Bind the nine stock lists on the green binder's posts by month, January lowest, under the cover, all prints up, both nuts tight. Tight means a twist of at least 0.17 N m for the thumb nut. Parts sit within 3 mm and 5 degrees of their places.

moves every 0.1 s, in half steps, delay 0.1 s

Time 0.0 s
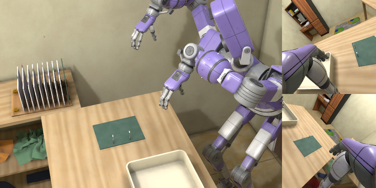C538 R495758680500600500423500436096t515488623i521606624m504606625r487607622e562736746 L523775592500600500577500564096t515512623i521394624m504394625r487393622e593738553

hold
R500496500 L500496500
R502486500e487504506 L500486500e490508498
R502474500e480500510 L502472502e486508497
R500462500e478488508 L500462502e486498499
R500452500e481478504 L500454500e489490502
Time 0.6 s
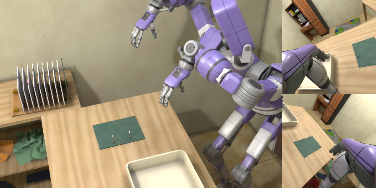C538 R495753680500600500423500436096t515488623i521606624m504606625r487607622e558736747 L523769592500600500577500564096t515512623i521394624m504394625r487393622e591739553

R500448502e483474503 L500448498e491484504
R500458500e487474504 L500456500e493480505
R500462500500500502500e491474504 L500462502498500502500e495478503
R500460500e491472504 L500460500e497476504
R502456500e491468502 L502456500e497474504
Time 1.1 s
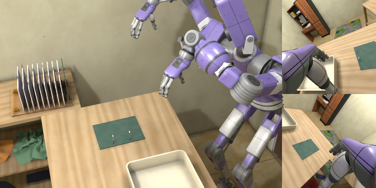C538 R495741681499600500423499437096t515488623i521606624m504606625r487607622e555728748 L523757592499600499577501564096t515512623i521394624m504394625r487393622e589733554

R500460500e491468502 L502460500e497474504
R500456500e489466502 L500456500e499472506
R500454500e489464502 L498454500e499470506
R500458500e491464502 L500458500e499470506
R500460500e493466503 L500460500e499472506
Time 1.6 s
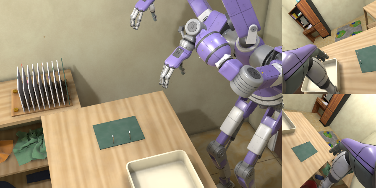C538 R495729681499600500423499437096t515488623i521606624m504606625r487607622e552719748 L523745592499600499577501564096t515512623i521394624m504394625r487393622e589725556

R500460500e493466503 L500460500e501472506
R500460500e491466502 L500460500e500474508
R500462500e491468504 L500462500e500476508
R498466500e489468504 L500468500e500480508
R498476498500500498500e489472506 L498478500e500486508
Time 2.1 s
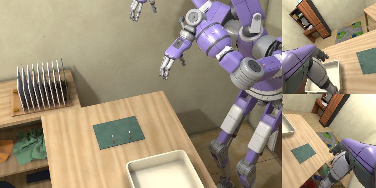C538 R495719681499600500423499437096t515488623i521606624m504606625r487607622e550710749 L523735592499600499577501564096t515512623i521394624m504394625r487393622e589719558

R496488497e487486502 L498490500502500498500e497504507
R496500497e490500500 L498502498e493514505
L498506498
hold
hold
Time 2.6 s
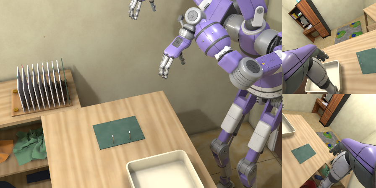C538 R495718680500600500423500437096t515488623i521606624m504606625r487607622e548709749 L523734592500600500577500564096t515512623i521394624m504394625r487393622e588720559

hold
B500499502
B498498509
B496495520
B495491531
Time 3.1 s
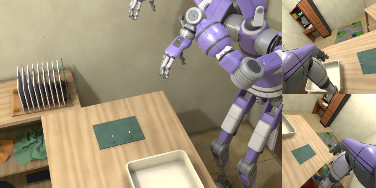C538 R494718678500600500424500434096t515488623i521606624m504606625r487607622e546709748 L524734590500600500575500566096t515512623i521394624m504394625r487393622e591720559

B493488542
B492485552
B490483561
B489480567
B488479573
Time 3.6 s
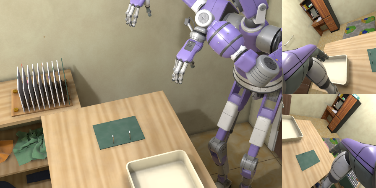C538 R490718661500600500439500421096t515488623i521606624m504606625r487607622e527708740 L537734581500600500561500579096t515512623i521394624m504394625r487393622e608720563

B488478578
B488477579
B488477581
B488477579
B488477579
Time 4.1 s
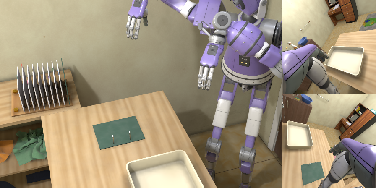C538 R491718635500600500464500407096t515488623i521606624m504606625r487607622e503708721 L559734572500600500536500593096t515512623i521394624m504394625r487393622e632720575

B488479573
B489481569
B491483561
B492485553
B493487544
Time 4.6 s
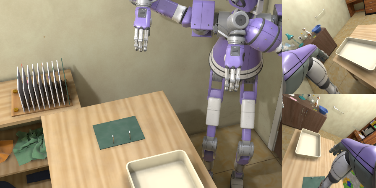C538 R497718614500600500488500401096t515488623i521606624m504606625r487607622e489708700 L578734569500600500512500599096t515512623i521394624m504394625r487393622e649720590

B494491532
B496494522
L502500500 B498497511
hold
hold
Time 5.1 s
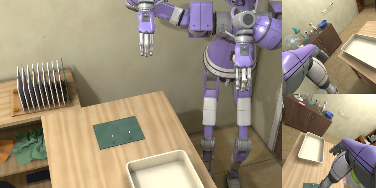C538 R500718608500600500495500400096t515488623i521606624m504606625r487607622e485709694 L584734569500600500505500600096t515512623i521394624m504394625r487393622e653720595

hold
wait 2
Rr500497501
Ri501500500m501500500r500476499
Ri502500500m502500500r501442481
Rr502440455
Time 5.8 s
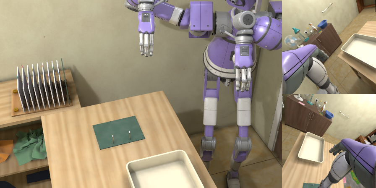C538 R500718608500600500495500400096t515488623i522605624m505606625r487578620e485709694 L584734569500600500505500600096t515512623i521394624m504394625r487393622e653720595

Ri502500500r503461449
hold
hold
Rr500500495
Rr500501496
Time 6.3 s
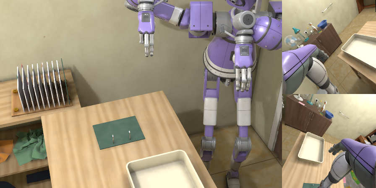C538 R500718608500600500495500400096t515488623i524605624m506606625r490539569e485709694 L584734569500600500505500600096t515512623i521394624m504394625r487393622e653720595

R499502496
R498504489498498502500e494510489
R496506479495496503500e490520480
R494508468493496505500e486528469
R491512460491496504500e483536460
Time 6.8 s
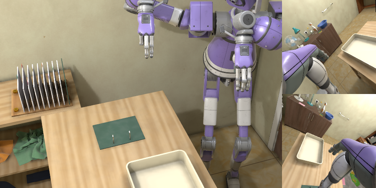C538 R499719604498600497497497400096t515488623i524605624m506606625r490540566e483712689 L584734569500600500505500600096t515512623i521394624m504394625r487393622e653720595

R489516453489494504500e482546454
R486522446485496503500e483558448
R483526442483498503500e485574442
R479528439482500501500e490580437
R473536438482504499500e497590438 Le498502500
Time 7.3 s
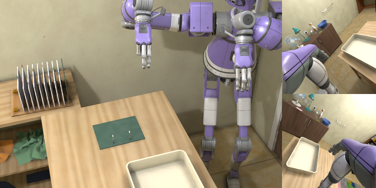C538 R495725589496599483500483401096t515488623i524605624m506606625r490540566e479729675 L584734569500600500505500600096t515512623i521394624m504394625r487393622e653720595

R466548441483510495500
R459556447483514493500e514604450
R454570455485518491500e525612454
R448580464488524488500e536616462
R444592475492528486500e544612472
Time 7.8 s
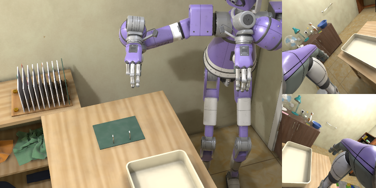C538 R484740575501595470484470406096t515488623i524605624m506606625r490540566e484757663 L584734569500600500505500600096t515512623i521394624m504394625r487393622e653720595

R441614487497532485500e553614480
R443624501503534484500e559608489
R448630517507536483500e564596496
R456632528511536484500e566586504
R464636538513534484500e568578509
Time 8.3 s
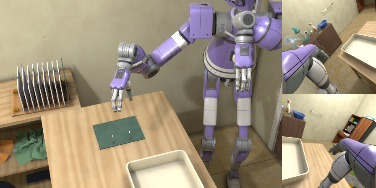C538 R470773577507596471452478415096t515488623i524605624m506606625r490540566e500784660 L584734569500600500505500600096t515512623i521394624m504394625r487393622e653720595

R473632546517530487500e567568513
R482618550517528487500e561554514
R490604551516524489500e554544514
R496584544514518492500e542534512
R498564534513514494500e533524508
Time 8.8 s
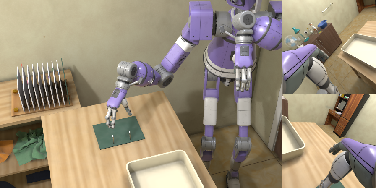C538 R466803590512598482432495427096t515488623i524605624m506606625r490540566e516798664 L584734569500600500505500600096t515512623i521394624m504394625r487393622e653720595

R499544524509510496500e521514506
R502520513e509506504
R501506504502502498500
hold
hold
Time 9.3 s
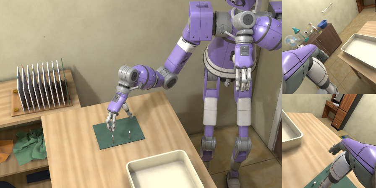C538 R466809593514598486428500430096t515488623i524605624m506606625r490540566e519800665 L584734569500600500505500600096t515512623i521394624m504394625r487393622e653720595

hold
R500514498t500502501i500495501m500498500
R500526498t500507501i500489501m500492500
R500530500500498502500t500511501i500486501m500488500
R500526500t500512501i500488500m500488500
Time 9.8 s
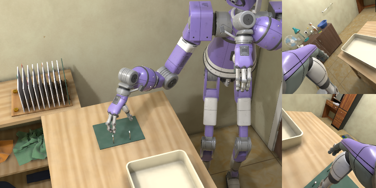C538 R466813593514598486429500430087t515494624i524595626m506599625r490540566e520801666 L584734569500600500505500600096t515512623i521394624m504394625r487393622e653720595

R500530502t500512500i500489500m500488500
R500532502t500512500i500489500m500488500
R500524500t500512500i500491500m500488500
Rt500505500i500496500m500495500
R500500500t500504500i500497500m500495500
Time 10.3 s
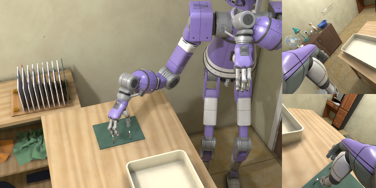C538 R466819593513598486429500430054t515511625i524580626m506582625r490540566e522802667 L584734569500600500505500600096t515512623i521394624m504394625r487393622e653720595

Rt500503500
Rt500504500
Rt500504500i500497500m500498500
R500510500t501512499i499493499m500493499r500500498
R502528500t499500500i500501500m501499500r500500501
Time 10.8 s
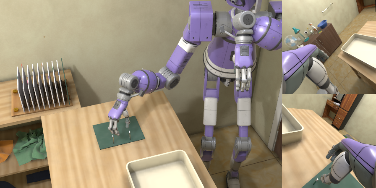C538 R466820593513598486429499430044t515518624i524576625m506577625r490540565e522802667 L584734569500600500505500600096t515512623i521394624m504394625r487393622e653720595

R502542500t500498500i500503500r500500501
R502546500
R502538500500504500500
R500526500500508500500t500499500
R500512500500514500500
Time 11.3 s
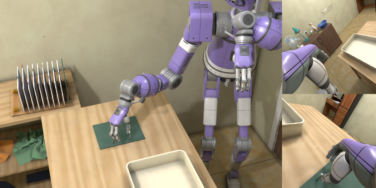C538 R466829593513598486427500432047t515516624i524578625m507578625r490540566e526804669 L584734569500600500505500600096t515512623i521394624m504394625r487393622e653720595

R502506500500522500500
R502502500500526500500
R502500500500526500500
R501500496500530500500m499500500
R498500491500534500500
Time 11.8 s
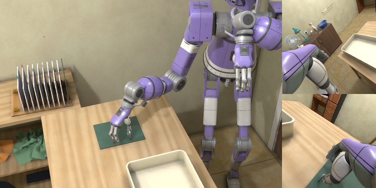C538 R466830593510598483414500450048t512516624i524578625m507579626r490540566e532806665 L584734569500600500505500600096t515512623i521394624m504394625r487393622e653720595

R496500487500538500500t505499501
R495500485500540500500e516498470
R495500485500540500500t506500500e507496473
R494500487500540500500t506500500e505494472
R496500487500542500500t505500500e499492475
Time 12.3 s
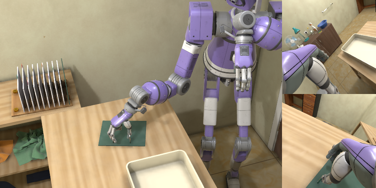C538 R465830589504598480402500482049t513515624i524578625m507579626r490540566e535806657 L584734569500600500505500600096t515512623i521394624m504394625r487393622e653720595

R496500489500542502500m499499499e499492473
R493500493502542500500t505500500
R495500495500542500500e505490462
R497500495500540500500e495488475
R496500497500540500500m499501500
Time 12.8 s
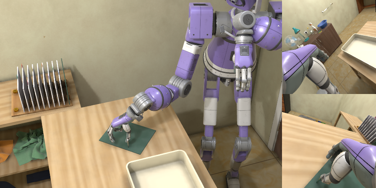C538 R463830587496598481402500519047t516516624i524578625m506578625r490540566e535803650 L584734569500600500505500600096t515512623i521394624m504394625r487393622e653720595

R496500501500542500500
R498500502500542500500t503499500m499501501
R500500502502540500500
R499500504502542500500t503499500
R501500506500542500500t503499500m499500500
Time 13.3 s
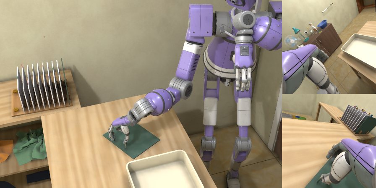C538 R462830588489598484416499554048t515516624i524578625m506579626r490540566e536799640 L584734569500600500505500600096t515512623i521394624m504394625r487393622e653720595

R501500506500540500500
R502500509500542500500t503498500
R504500509500542500500
R506500509500540500500
R508500510500538500500
